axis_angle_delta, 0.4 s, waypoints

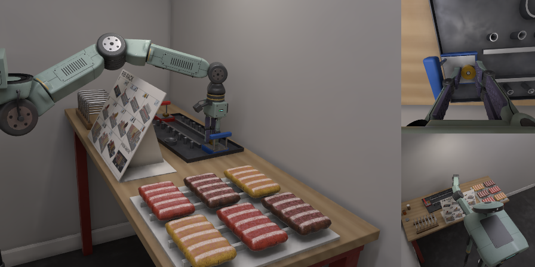R 874 -30 39, 0 0 -100, -5 100 0, 27. Base. Camera 272 -1135 505, 42 84 -34, 90 -43 5

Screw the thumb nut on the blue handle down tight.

position: 0.1 0.2 0.1; gripper: 4.2
